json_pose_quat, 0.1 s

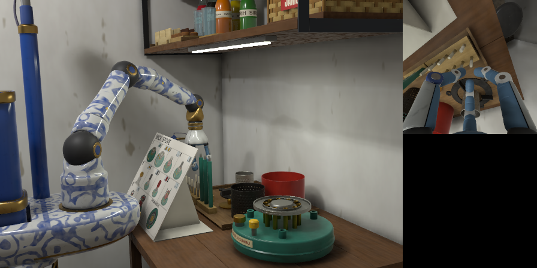R 530 261 117, 0 -6 -100, 87 49 -3, 19, tips 0 -17 146, 15 9 147, -15 9 147. Base. Camera -107 -1376 500, 37 92 -14, 93 -38 -3
{"arm": {"position": [0.530, 0.261, 0.117], "rotation": [0.015, 0.507, 0.862, -0.026], "gripper": 0.019, "thumb": [0.000, -0.017, 0.146], "index": [0.015, 0.009, 0.147], "middle": [-0.015, 0.009, 0.147]}, "base": [0.000, 0.000, 0.000]}

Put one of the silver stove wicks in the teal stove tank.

{"arm": {"position": [0.527, 0.268, 0.114], "rotation": [0.013, 0.507, 0.862, -0.024], "thumb": [0.000, -0.018, 0.146]}}
